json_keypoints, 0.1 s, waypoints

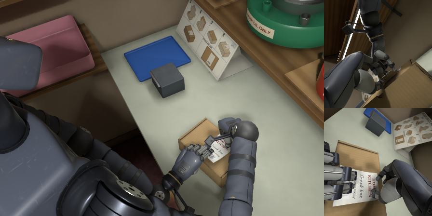R 561 -175 88, 1 1 -100, 65 76 1, 13, tips 15 27 124, 15 67 125, 7 43 74, -10 40 66, -22 39 60. L 472 -155 104, 88 -1 -48, -46 21 -86, 19, tips 13 -29 125, 24 -63 125, 7 -63 126, -10 -40 66, -22 -39 60. Base. Camera -7 -452 1064, 45 44 -78, 61 -79 -10
{"right": {"points": [559.8, -175.7, 208.0, 550.4, -187.6, 87.8, 571.8, -162.3, 88.2], "thumb": [14.9, 26.8, 124.1], "index": [15.3, 66.8, 124.9], "middle": [6.5, 43.0, 73.8], "ring": [-9.7, 40.4, 66.4], "little": [-21.6, 39.2, 60.0]}, "left": {"points": [366.5, -154.3, 160.9, 462.9, -151.1, 86.8, 481.1, -159.4, 120.5], "thumb": [13.1, -29.3, 124.7], "index": [23.9, -63.4, 125.3], "middle": [6.9, -63.5, 125.6], "ring": [-9.8, -39.9, 65.8], "little": [-21.6, -39.5, 59.5]}, "base": [0.0, 0.0, 0.000]}

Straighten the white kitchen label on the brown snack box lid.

{"right": {"points": [558.3, -176.5, 203.9, 548.3, -189.1, 83.7, 571.1, -162.1, 84.2], "thumb": [15.9, 26.3, 124.3], "index": [13.3, 70.8, 125.9], "middle": [6.4, 43.5, 73.5], "ring": [-9.8, 40.0, 66.1], "little": [-20.9, 39.2, 59.6]}, "left": {"points": [362.8, -153.1, 159.9, 458.9, -149.9, 85.5, 477.4, -157.8, 119.6], "thumb": [14.0, -30.3, 124.2], "index": [23.8, -63.6, 125.2], "middle": [7.4, -63.6, 125.6], "little": [-21.7, -39.6, 59.0]}}
